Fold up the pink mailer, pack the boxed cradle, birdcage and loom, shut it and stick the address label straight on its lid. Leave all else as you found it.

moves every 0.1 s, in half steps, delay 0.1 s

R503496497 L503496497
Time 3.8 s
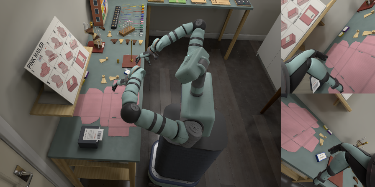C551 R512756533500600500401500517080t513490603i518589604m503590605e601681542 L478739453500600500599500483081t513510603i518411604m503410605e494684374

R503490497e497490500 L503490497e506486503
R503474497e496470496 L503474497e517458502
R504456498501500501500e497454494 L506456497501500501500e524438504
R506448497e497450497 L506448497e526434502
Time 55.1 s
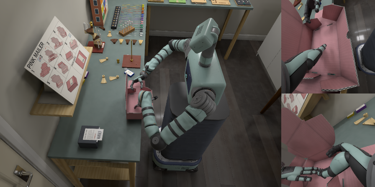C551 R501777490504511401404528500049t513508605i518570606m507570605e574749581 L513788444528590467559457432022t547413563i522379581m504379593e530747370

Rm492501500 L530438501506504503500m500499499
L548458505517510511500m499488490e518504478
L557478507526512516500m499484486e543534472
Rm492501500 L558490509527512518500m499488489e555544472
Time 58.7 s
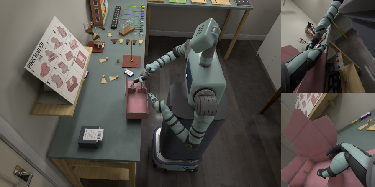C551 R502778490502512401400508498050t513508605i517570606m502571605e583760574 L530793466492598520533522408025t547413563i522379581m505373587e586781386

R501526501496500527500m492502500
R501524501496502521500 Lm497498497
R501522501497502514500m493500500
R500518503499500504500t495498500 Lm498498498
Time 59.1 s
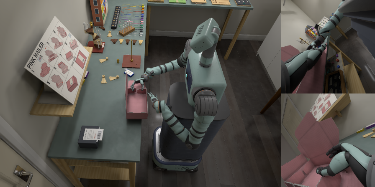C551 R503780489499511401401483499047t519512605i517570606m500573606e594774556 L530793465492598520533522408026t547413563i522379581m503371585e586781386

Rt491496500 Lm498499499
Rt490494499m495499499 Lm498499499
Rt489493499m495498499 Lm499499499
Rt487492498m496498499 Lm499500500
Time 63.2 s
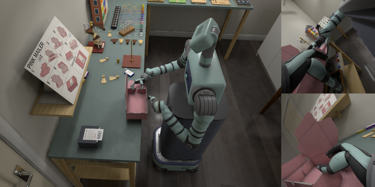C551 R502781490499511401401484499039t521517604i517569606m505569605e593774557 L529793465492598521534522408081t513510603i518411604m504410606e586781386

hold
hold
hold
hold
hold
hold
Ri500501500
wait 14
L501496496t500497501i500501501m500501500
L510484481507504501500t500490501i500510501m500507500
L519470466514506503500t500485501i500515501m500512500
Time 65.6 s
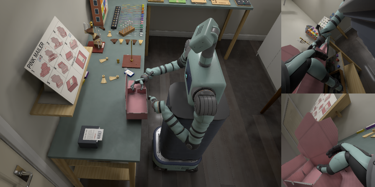C551 R502781490499511401401484499040t521517604i518570606m505569605e593774557 L529792465492597521533523408081t513509604i518411604m504410606e586781386

L529456444521510504500t500487500m500511499
L534448427526514505500t500489500i500510500m500511500e541466409
L525454413528514505500t500496500i500505500m500510500e545452401
L512466404530516504500t500496500i500504500m500505500e545442401
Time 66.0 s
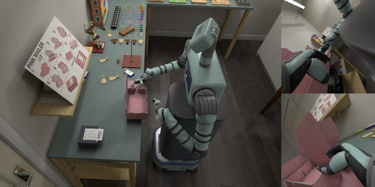C551 R502781490499511401401484499040t521517604i518570606m505570605e593774557 L536783452491592538524539411055t513493605i518428606m504424605e592776371

L497482400530516504500t500499500i500499500m500501500e538442417
L482494397530514504500t500493500i500503500m499500500e528452441
L477498394528512505500t500499500i500501500m500502500e519464460
L477498394528512505500t500496500i500504500e508474472
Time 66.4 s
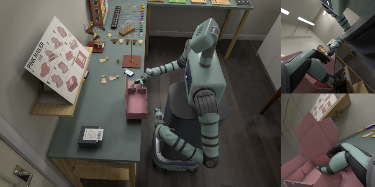C551 R502781490499511401401485499040t521517604i518570606m505570605e593774557 L535779430494581558513559420048t513489605i518430606m503428605e600764353

L477500397528514505500t500502500i500499500m500502500e492482479
L473498402527512504500i500499500
L449494426521510504500
L424492461513508504500
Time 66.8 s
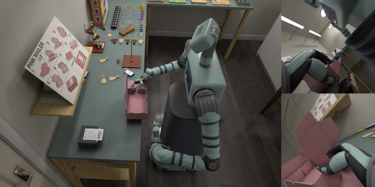C551 R502781490499511401401484499041t521517604i518570606m505570605e593774557 L527778407498566575503575434048t513490605i518431605m503430605e595759347

L409492499503506503500
L406490529494502500500
L419488547493498499500
L436488558493498499500
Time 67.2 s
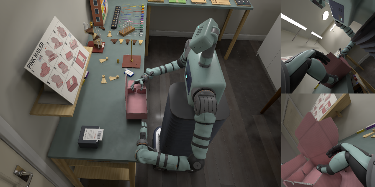C551 R502781490499511401401485499041t522516604i518570606m505570605e593774557 L508776411500566575500575434048t513490605i518430605m503430605e576761350

L465486563489500500500
L487482568483498500500
L499480574475498501500
L500482575469500501500
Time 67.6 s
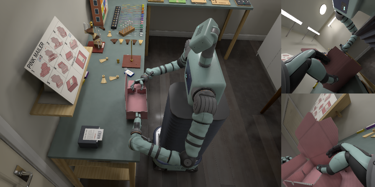C551 R502781490499511401401484499041t522516604i518570606m506570605e593774557 L503773426500575566501566425048t513490605i518431605m503430605e567761353

L500492564466500501500
L500500552463500501500
L501506540463500501500
L501510531465498499500
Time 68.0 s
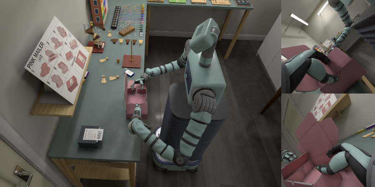C551 R502781490499511401401484499042t522516604i518570606m506570605e593774557 L503774436500589546500546411048t513490605i518431605m503430605e559757353

L499512527465498499500
L500514523463500501500
L500522517462500499500
L502528510465500499500
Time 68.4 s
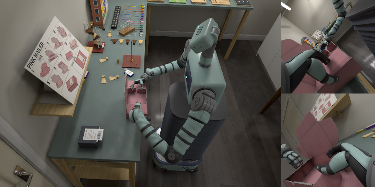C551 R502781490499511401401484499042t522516604i518570606m506570605e593774557 L503778440500599516501516401047t513490605i518431605m503431605e545750355

L502528504470500499500
L500524500479500499500
L500514497489502500500
L501504499
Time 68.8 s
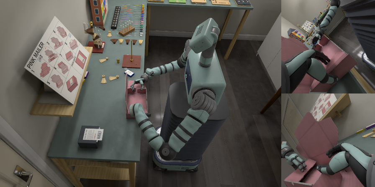C551 R502781490499511401401485499042t522516604i518570606m506570605e593774557 L503783440500600500501500400048t513490605i518430605m503430605e541748357

hold
L500500500
L500504500t500497500
L499520501497498500500t500495500
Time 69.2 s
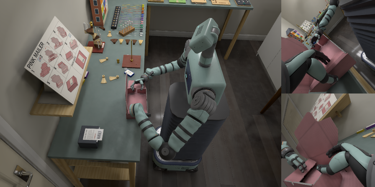C551 R502781490499511401401485499042t522516604i518570606m506570605e593774557 L503784440499600500500500400048t513490605i518430605m503430605e540748357

L494536503496498499500
L497530500496500499500t500496500
L498516496496500499500t500496500
L500510494496500502500t500496500
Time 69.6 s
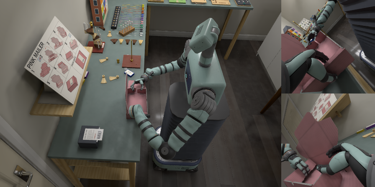C551 R502781490499511401401485499042t522515604i518570606m506570605e593774557 L502790440501600496501496400043t513485605i518430605m503430605e541750359

L500508494496500502500t500496500
L501506493t500496500
L501506493t500496500
L500502494t500496500
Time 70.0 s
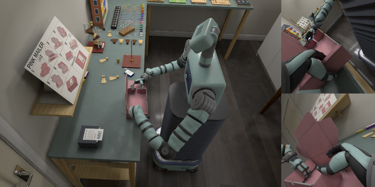C551 R502781490499511401401485499042t522515604i518570606m506570605e593774557 L502792439500600495501495400039t513481605i518430605m503430605e541750359

L500500494t500496500
L500498492t500496500i500500499
L500496492t500496500i500500499
L501496493508500500500i500501500
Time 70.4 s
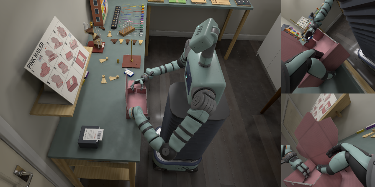C551 R502781490499511401401485499042t522515604i518570606m506570605e593774557 L502792437500600495501495400036t513477605i518429605m503429605e542750358

L500496494518500501500t499497500i500500501m500501500e528518491
L500496494521500501500t499496500
L501496496523500500500
L501496496521500501500t500496500i500499500m500501500
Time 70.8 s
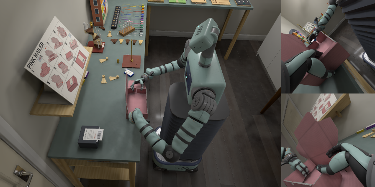C551 R502781490499511401401485499042t522515604i518570606m506570605e593774557 L502792437500599510501510401032t512472605i518428606m503428606e548754356

L500496497518500501500t500496500
Lt500496500i500499500
L500498500503500500500t500500499
Lt501489495i500508500m500505499
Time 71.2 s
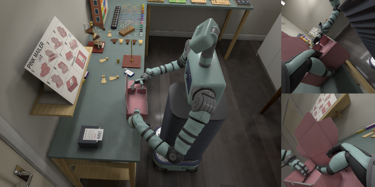C551 R502781490499511401401485499042t522515604i518570606m506570605e593774557 L502791437499598519501519402031t513470605i518427606m503428606e551755355

Lt503478489i500516498m500510498
Lt504471485i499521497m500513497
Li499516497m500509498
L503496506t503475487i499512497m500507498
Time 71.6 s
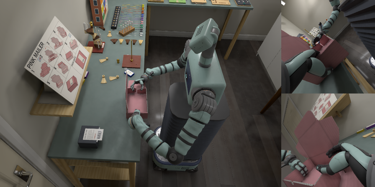C551 R502781489499511401401485499042t522515604i518570606m506570605e593774557 L502792436499598518501518402008t513461601i517442604m503439603e552755355

Lt503477488i500509498m500505500
L503496508493500499500t503476488
L503498508482500499500
L500498508473500499500
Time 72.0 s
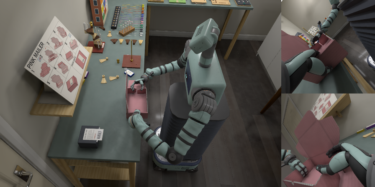C551 R502781489499511401401485499042t522515604i518570606m506570605e593774557 L502792435500599511501511401004t513459602i517443604m503442604e549753355

L500500508469500501500m500503499
L502498507i500512496m501506498
L502494504504500498500t503475486i500513496m501507497
L501494501517500500500m500507498
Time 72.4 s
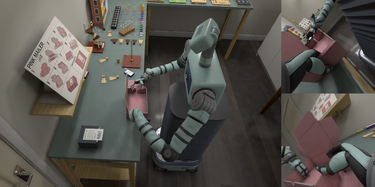C551 R502781490499511401401485499043t522515604i518570606m506570605e593774557 L502792435500600498501498400004t513459602i518443604m504442603e544750356

L501494499521500501500i500512497
L501494499523500500500m500507498
L501494501521502501500
L500494503514502503500
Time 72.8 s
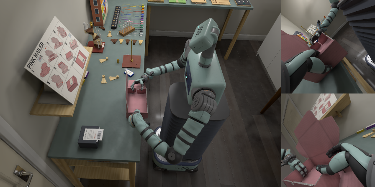C551 R502781490499511401401485499043t522515604i518570606m506570605e594774557 L502791435500599516501516401004t513458603i518442605m503442604e550754354

L500492503507500501500
hold
L501494501
hold
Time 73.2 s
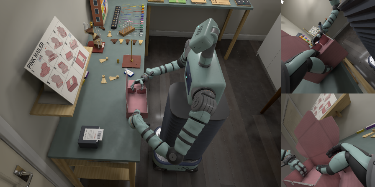C551 R502781490499511401401485499043t522514604i518570606m506570605e594774557 L502791435499599516501516401004t513459603i518443604m504442604e551754354

hold
R503494500t493494500m499501500
R504478496500500500500t492489501i500505501m499506501
R501462473510500496500t493484501i500512501m499513501 L501496501503500500500m500508496
R499452452521498492500t495484500i500513500m499516500 L504496501500500500500
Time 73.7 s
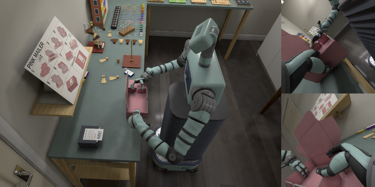C551 R502778488499513401401486499053t517507605i518573606m505573606e593773558 L502791436499599517501517401004t512458603i518442604m504442604e551754354

R502460449518498495500t497487498i500511498m499512499 L503498500t504477486
R507470449508496500500e363380576 L500498500500500500500
R505480460508498500500i500503499e354364554 L503498500497500500500
R498488473514502497500m500501500e384390519
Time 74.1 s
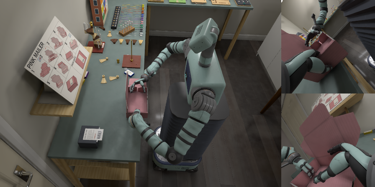C551 R503771476502524403401489496080t513492604i518584606m504587605e563745579 L502791436500599514502514401004t513457603i518442605m503441604e550753354

R498490468515502495500t500499500 L503498500
R503494439514502497500 L503500500497500500500
R504498412511500500500 L503498500494500500500
R504502398511500500500 L503498500494500500500t503478488i499513496m501510496
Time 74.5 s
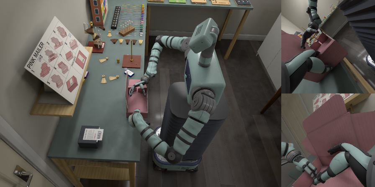C551 R502770466500533405400492497080t513491604i518586605m504588605e548735576 L502791436500599512501512401004t513457603i518442605m503441604e550753354

R505502397510500498500 L500500500494500500500
R505506402508500500500 L500500500494502500500
R504510412508500500500 L503498500494502500500
R505514446 L504498501
